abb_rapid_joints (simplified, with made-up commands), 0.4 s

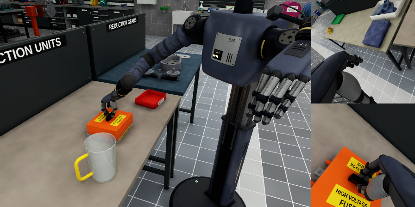R joints 32 45 -49 105 16 -98 97, 514 -320 92, 0 0 -100, 56 -83 0, 9, tips 15 36 124, 23 59 125, 5 60 125, -10 40 63, -21 39 57. L joints 50 74 -11 122 78 -100 34, 439 370 446, 0 0 -100, -100 0 0, 96, tips 15 12 123, 21 -106 124, 4 -106 125, -13 -107 122, -28 -104 102. Torso joints 895. Base. Camera 864 549 659, -51 -71 -48, -82 58 2
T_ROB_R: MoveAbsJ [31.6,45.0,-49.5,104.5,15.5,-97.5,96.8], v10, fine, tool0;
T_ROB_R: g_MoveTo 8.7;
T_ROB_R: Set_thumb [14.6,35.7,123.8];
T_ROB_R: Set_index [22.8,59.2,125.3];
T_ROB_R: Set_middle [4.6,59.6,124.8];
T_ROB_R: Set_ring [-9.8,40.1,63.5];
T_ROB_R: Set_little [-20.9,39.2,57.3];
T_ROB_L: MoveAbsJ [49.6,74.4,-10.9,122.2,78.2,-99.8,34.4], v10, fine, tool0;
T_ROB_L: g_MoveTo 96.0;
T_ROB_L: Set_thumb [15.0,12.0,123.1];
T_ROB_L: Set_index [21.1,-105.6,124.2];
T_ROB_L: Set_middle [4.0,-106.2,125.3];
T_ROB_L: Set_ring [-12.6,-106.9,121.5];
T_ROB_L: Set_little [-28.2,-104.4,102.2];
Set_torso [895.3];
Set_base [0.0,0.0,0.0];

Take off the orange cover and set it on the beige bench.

T_ROB_R: MoveAbsJ [32.8,45.5,-48.4,106.6,16.8,-100.2,95.8], v50, fine, tool0;
T_ROB_R: g_MoveTo 0.0;
T_ROB_R: Set_thumb [20.2,72.6,103.2];
T_ROB_R: Set_index [19.9,37.8,115.4];
T_ROB_R: Set_middle [5.4,40.2,114.0];
T_ROB_R: Set_ring [-9.7,40.0,58.7];
T_ROB_R: Set_little [-20.5,39.3,53.8];
T_ROB_L: MoveAbsJ [49.4,74.5,-10.8,122.1,78.2,-99.7,34.3], v10, fine, tool0;
Set_base [0.1,0.0,0.0];
